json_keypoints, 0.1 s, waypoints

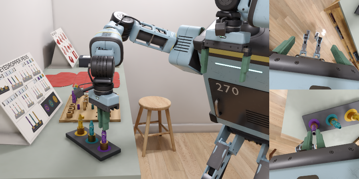R 556 -268 109, 0 0 -100, -5 -100 0, 13. L 363 42 326, 0 0 -100, 0 -100 0, 110. Base. Camera 1083 393 526, -68 -66 -32, -71 71 2
{"right": {"points": [555.9, -267.7, 228.9, 556.9, -251.5, 108.9, 555.3, -284.4, 108.9]}, "left": {"points": [363.4, 41.5, 446.0, 363.4, -23.5, 326.0, 363.4, 106.5, 326.0]}, "base": [0.0, 0.0, 0.000]}

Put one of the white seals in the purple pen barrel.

{"right": {"points": [555.9, -267.6, 229.3, 556.4, -253.5, 109.2, 554.9, -282.9, 109.4]}}
